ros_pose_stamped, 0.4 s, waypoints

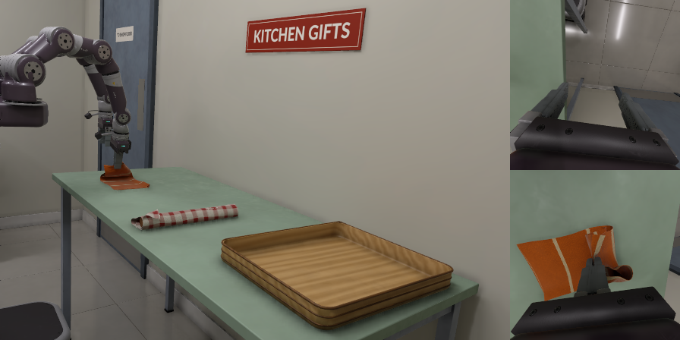R 436 8 74, -1 21 -98, -3 98 21, 2. L 482 357 122, 0 -1 -100, 1 100 -1, 94. Base. Camera -131 -1811 444, 57 80 -18, 82 -57 8
right_pose: {position: {x: 0.4363, y: 0.0078, z: 0.0737}, orientation: {x: 0.018, y: -0.994, z: -0.105, w: 0.004}}
right_gripper: {position: 0.0021}
left_pose: {position: {x: 0.4820, y: 0.3570, z: 0.1217}, orientation: {x: -0.003, y: -1.000, z: 0.003, w: 0.000}}
left_gripper: {position: 0.0939}
base: {forward: 0.0000, left: 0.0000, turn_left: 0.000}

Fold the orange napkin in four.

right_pose: {position: {x: 0.4392, y: -0.0483, z: 0.0595}, orientation: {x: 0.017, y: -0.978, z: -0.210, w: 0.002}}
right_gripper: {position: 0.0003}
left_pose: {position: {x: 0.4820, y: 0.3568, z: 0.1217}, orientation: {x: -0.003, y: -1.000, z: 0.002, w: 0.000}}
base: {forward: -0.0001, left: -0.0001, turn_left: 0.000}
